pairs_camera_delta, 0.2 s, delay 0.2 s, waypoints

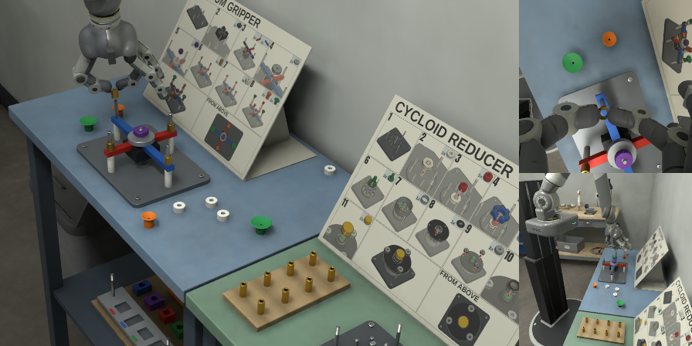R -299 -176 1750, -3 66 75, 97 -16 17, 7, tips 0 -18 158, 30 95 176, 0 12 160, -30 95 176. Camera 962, 5 -83 -55

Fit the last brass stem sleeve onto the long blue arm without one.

position x=+2 y=+2 z=+1 rotation rx=+11.3 ry=-9.5 rz=+2.1 grip=-7 thumb thumb_x=+0 thumb_y=+6 thumb_z=-4 index index_x=+0 index_y=+0 index_z=+0 middle middle_x=+0 middle_y=-9 middle_z=-5 ring ring_x=+0 ring_y=+0 ring_z=+0
